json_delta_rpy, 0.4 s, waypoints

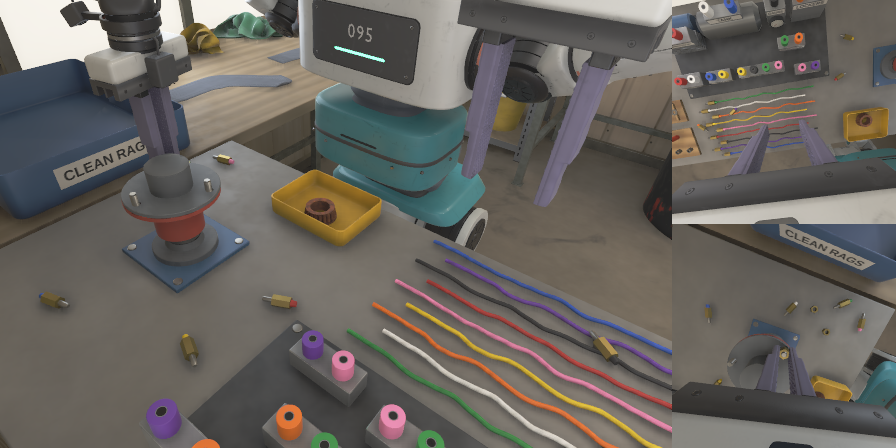R 444 -132 983, 0 0 -100, -98 -21 0, 16. L 379 340 1118, 0 0 -100, 0 -100 0, 56. Base. Camera 740 432 1326, -62 -49 -62, -63 77 2

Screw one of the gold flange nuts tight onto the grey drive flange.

{"right": {"position": {"x": 0.2, "y": -1.4, "z": 0.0}, "rotation": {"roll": -0.1, "pitch": -0.1, "yaw": -17.1}, "grip": 0.00}, "left": {"position": {"x": 0.0, "y": -0.5, "z": 0.1}}, "base": {"forward": -0.2, "left": 0.0, "turn_left": 0.0}}
